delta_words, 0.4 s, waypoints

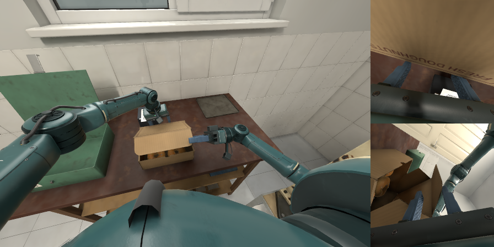R 21 387 298, -98 -3 -19, 15 -73 -66, 40. L -135 485 487, 9 98 20, -97 13 -21, 85. Base. Head -13 45. Camera 555, 0 71 71, 100 0 0

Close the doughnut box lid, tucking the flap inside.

R right 30 up 6 away 2 tipnear 4 tipright 2 close 5 L right 0
